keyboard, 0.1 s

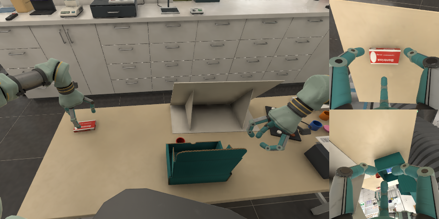R 324 483 322, -49 86 -11, -57 -42 -71, 36, tips 0 -26 133, 23 13 132, -22 13 132. L -391 558 500, 1 100 -4, 76 2 65, 100, tips 0 58 146, 50 -29 147, -50 -29 147. Base. Camera 622, 0 72 70, 100 0 0

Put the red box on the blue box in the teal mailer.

L> f9 w1 e1
